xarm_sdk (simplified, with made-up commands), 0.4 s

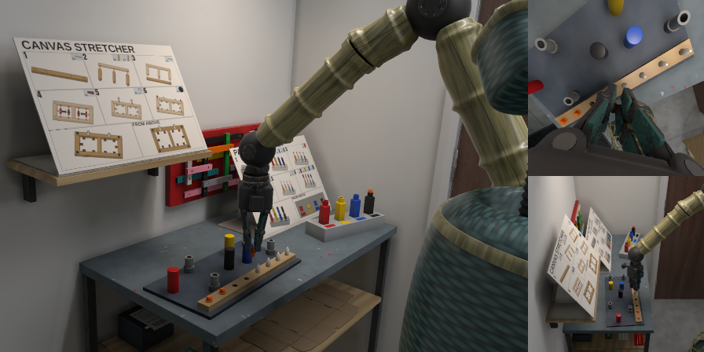R 666 -23 912, 0 0 -100, -57 -82 0, 11. Base. Camera -167 715 1368, 71 -65 -25, -66 -75 5
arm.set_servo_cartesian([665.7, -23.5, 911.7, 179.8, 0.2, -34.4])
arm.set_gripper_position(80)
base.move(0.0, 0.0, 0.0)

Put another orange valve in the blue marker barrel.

arm.set_servo_cartesian([687.4, -121.4, 929.9, 179.4, 0.3, -31.6])
arm.set_gripper_position(0)
base.move(0.1, 0.0, 0.0)
